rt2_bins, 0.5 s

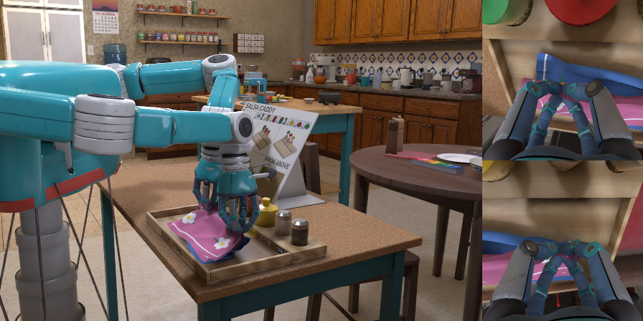R 525 -18 837, 11 -10 -99, 1 -100 10, 5, tips 0 -11 121, 8 0 120, 0 8 120, -6 0 119. L 413 100 839, -12 12 -99, 99 1 -12, 3, tips 0 9 121, 8 0 120, 0 -8 120, -7 0 120. Base. Camera 787 -883 1183, -28 94 -21, 96 29 1

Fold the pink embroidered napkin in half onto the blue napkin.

0 132 132 125 128 128 112 255 128 128 128 128 128 128 128 128 128 128 128 128 138 138 118 128 129 114 255 128 128 128 128 128 128 128 128 128 128 128 128 128 128 128
